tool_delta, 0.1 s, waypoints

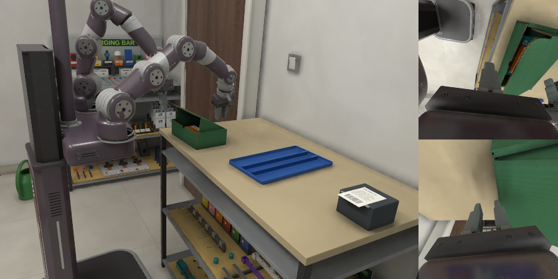R 71 434 1531, -7 93 36, -86 13 -49, 27. L -181 383 1448, 11 99 -4, 84 -7 53, 0. Base. Camera 544, 1 34 94, 100 -4 0

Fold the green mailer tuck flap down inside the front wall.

R500503532501499500476 L500500500500500500500 B500500500
